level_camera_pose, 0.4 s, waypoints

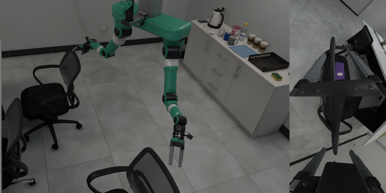R -485 1205 2133, -62 66 42, -78 -51 -35, 80. L 288 1161 920, -10 57 -81, -72 -61 -34, 80. Camera 2063, 6 61 79, 99 -10 0
R379801783438566542422449465080 L572790480490557419428439466080

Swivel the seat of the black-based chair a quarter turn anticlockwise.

R380790786439563549421450466080
